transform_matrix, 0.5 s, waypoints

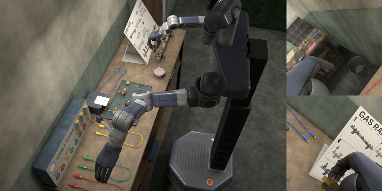R 436 -360 145, 0 0 -100, 100 -10 0, 12, tips 15 33 124, 23 59 125, 6 60 125, -10 42 56, -22 41 51. L 451 609 342, 0 -1 -100, -41 -91 1, 96, tips 15 12 123, 21 -106 124, 4 -106 125, -13 -107 122, -28 -104 102. Base. Camera 166 1071 1428, 16 -61 -78, -98 -21 -3
right matrix: 0.097 0.995 -0.003 0.436 0.995 -0.097 0.003 -0.360 0.003 -0.003 -1.000 0.145; gripper: 0.012; thumb: 0.015 0.033 0.124; index: 0.023 0.059 0.125; middle: 0.006 0.060 0.125; ring: -0.010 0.042 0.056; little: -0.022 0.041 0.051
left matrix: 0.913 -0.409 -0.001 0.451 -0.409 -0.913 -0.006 0.609 0.001 0.006 -1.000 0.342; gripper: 0.096; thumb: 0.015 0.012 0.123; index: 0.021 -0.106 0.124; middle: 0.004 -0.106 0.125; ring: -0.013 -0.107 0.122; little: -0.028 -0.104 0.102
base: 0.000 0.000 0.000

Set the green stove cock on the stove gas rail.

right matrix: 0.097 0.995 -0.004 0.400 0.995 -0.097 0.000 -0.463 0.000 -0.004 -1.000 0.131; gripper: 0.000; thumb: 0.016 0.049 0.119; index: 0.022 0.051 0.122; middle: 0.005 0.051 0.121; little: -0.021 0.041 0.051
left matrix: 0.913 -0.409 -0.001 0.451 -0.409 -0.913 -0.005 0.609 0.001 0.006 -1.000 0.341
